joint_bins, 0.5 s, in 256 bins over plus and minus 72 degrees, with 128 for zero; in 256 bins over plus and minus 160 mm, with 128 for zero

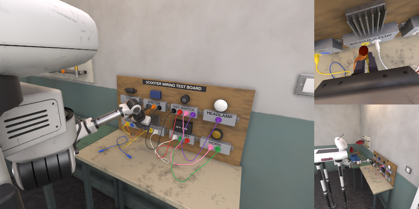R joints -63 68 76 104 -51 -79 -33, 853 112 122, 57 0 -82, -1 -100 0, 12. Torso joints 629. Base. Camera 84 -361 563, 84 44 -30, 47 -88 3

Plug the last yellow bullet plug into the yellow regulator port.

132 127 128 119 128 132 131 0 128 128 128 128
